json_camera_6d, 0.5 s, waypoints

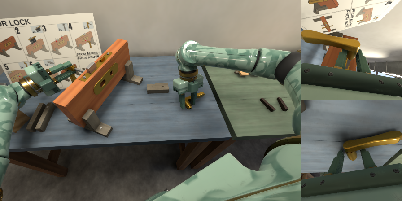R 160 13 588, 13 84 53, 92 -30 24, 42. L -311 -125 526, 71 -56 43, 0 -61 -79, 23. Base. Camera 494, 0 -60 -80
{"right": {"position": [0.160, 0.013, 0.588], "rotation": [-0.364, -0.458, 0.811, 0.922, -0.300, 0.244], "gripper": 0.042}, "left": {"position": [-0.311, -0.125, 0.526], "rotation": [-0.707, -0.559, 0.433, 0.000, -0.613, -0.790], "gripper": 0.023}, "base": [0.000, 0.000, 0.000]}

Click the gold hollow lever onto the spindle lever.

{"right": {"position": [0.160, 0.013, 0.587], "rotation": [-0.364, -0.457, 0.811, 0.922, -0.300, 0.244], "gripper": 0.000}, "left": {"position": [-0.311, -0.125, 0.525], "rotation": [-0.707, -0.559, 0.433, -0.001, -0.612, -0.791], "gripper": 0.000}, "base": [0.000, 0.000, 0.000]}
